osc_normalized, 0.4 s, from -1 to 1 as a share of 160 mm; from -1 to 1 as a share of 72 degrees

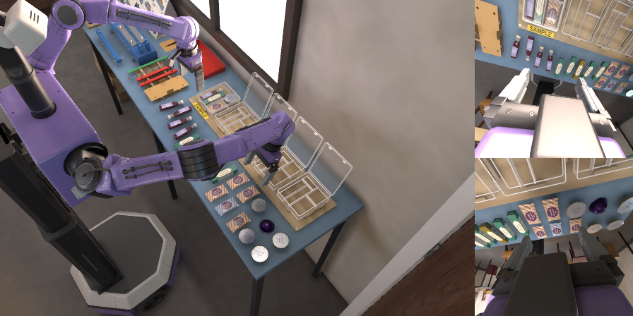R 513 -391 131, -39 4 -92, -10 -99 0, 94. L 531 -4 271, 0 0 -100, 0 -100 0, 94. Base. Camera 29 -897 1186, 36 46 -81, 78 -63 -1

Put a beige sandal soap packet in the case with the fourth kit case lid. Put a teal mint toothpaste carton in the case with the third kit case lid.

[0.002, -0.002, -0.142, 0.000, 0.000, 0.000, -0.19, -0.235, -0.112, -0.372, 0.000, 0.001, -0.028, 0.15, 0.000, 0.000, 0.000]
